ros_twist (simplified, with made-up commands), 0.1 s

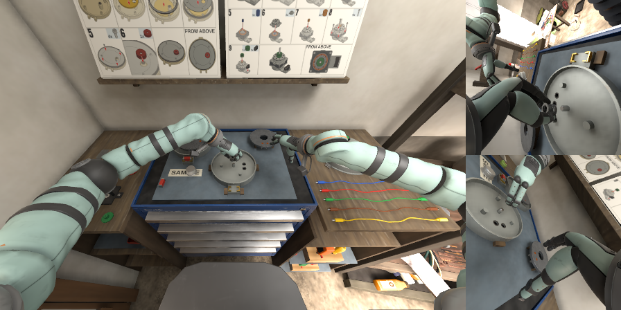R 499 -184 127, 35 -3 -94, 74 62 26, 81, tips 13 -10 103, 18 89 104, 3 90 105. L 504 0 88, 35 -13 -93, 34 94 0, 14, tips 12 -23 105, 18 -50 105, 3 -48 105. Base. Head 0 45. Camera 87 -2 543, 69 0 -73, 0 -100 0

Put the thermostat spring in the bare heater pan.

right_twist: {linear: {x: 0.000, y: 0.000, z: 0.000}, angular: {x: 0.00, y: 0.00, z: 0.00}}
right_gripper: {position: 0.081}
right_thumb: {thumb_x: 0.000, thumb_y: 0.000, thumb_z: 0.000}
right_index: {index_x: 0.000, index_y: 0.000, index_z: 0.000}
right_middle: {middle_x: 0.000, middle_y: 0.000, middle_z: 0.000}
left_twist: {linear: {x: 0.003, y: -0.013, z: -0.028}, angular: {x: 0.00, y: 0.00, z: 0.00}}
left_gripper: {position: 0.000}
left_thumb: {thumb_x: 0.001, thumb_y: 0.017, thumb_z: 0.009}
left_index: {index_x: 0.004, index_y: -0.011, index_z: 0.009}
left_middle: {middle_x: 0.000, middle_y: 0.000, middle_z: 0.000}
cmd_vel: {linear: {x: 0.000, y: 0.000}, angular: {z: 0.00}}
head: {pan: 0.00, tilt: 0.00}
